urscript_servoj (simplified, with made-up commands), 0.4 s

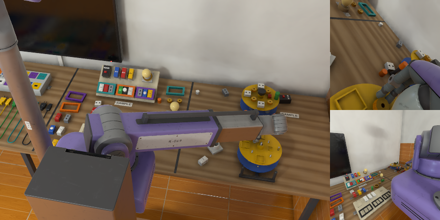R joints 62 75 154 38 -75 -95, 433 -485 100, -1 0 -100, 92 39 -1, 21, tips 15 29 122, 24 64 123, 6 66 123, -9 31 78, -19 32 70. Torso joints 702. Base. Camera -623 -305 1312, 68 13 -72, 19 -98 0
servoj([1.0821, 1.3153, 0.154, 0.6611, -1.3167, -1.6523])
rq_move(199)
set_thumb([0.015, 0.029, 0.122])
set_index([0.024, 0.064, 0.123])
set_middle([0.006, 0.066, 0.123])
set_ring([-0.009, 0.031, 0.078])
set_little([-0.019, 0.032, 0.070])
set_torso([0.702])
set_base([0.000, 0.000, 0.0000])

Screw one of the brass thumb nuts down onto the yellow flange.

servoj([1.0036, 1.2733, 0.067, 0.4111, -0.7309, -0.6977])
rq_move(255)
set_thumb([0.019, 0.061, 0.107])
set_index([0.021, 0.048, 0.118])
set_middle([0.005, 0.049, 0.115])
set_ring([-0.008, 0.030, 0.072])
set_little([-0.016, 0.031, 0.064])
set_base([0.000, 0.000, -0.0002])
